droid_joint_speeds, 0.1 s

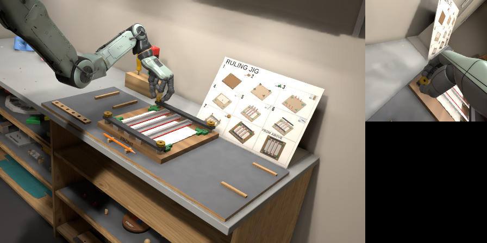R joints -12 36 73 -37 -102 74, 725 19 844, -1 1 -100, 30 -95 -1, 26, tips 19 34 148, 31 78 150, 8 79 150, -13 52 67. Torso joints 591. Base. Camera -349 -937 1406, 72 55 -42, 65 -75 12

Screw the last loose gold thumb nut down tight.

[0.17, -0.39, 0.68, 0.48, 0.59, -1.45, 0.75, 0.000, 0.000, 0.000, 0.000, 0.000, 0.000, 0.000, 0.000, 0.000, 0.000, 0.000, 0.000, 0.000, 0.000, 0.000, 0.00]
